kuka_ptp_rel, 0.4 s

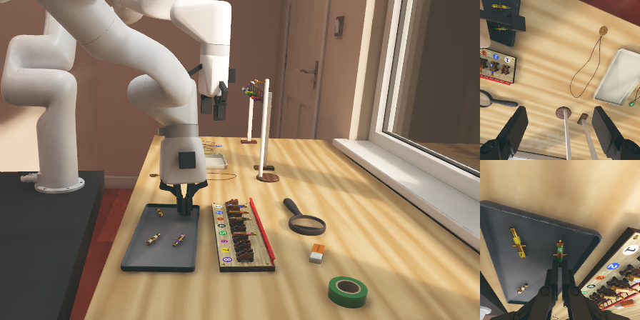R joints 92 35 -41 110 14 54 -53, 376 55 38, 4 -26 -97, 99 13 0, 5. L joints 91 -42 -69 127 -40 75 -127, 467 274 211, 0 0 -100, -21 98 0, 89. Camera 293 -813 392, 22 94 -27, 98 -21 5

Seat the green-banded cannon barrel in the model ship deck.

R: PTP_REL {A1 1.89, A2 -5.32, A3 -1.57, A4 2.80, A5 -6.11, A6 -1.46, A7 -11.20}
R: GRIP(0.0)
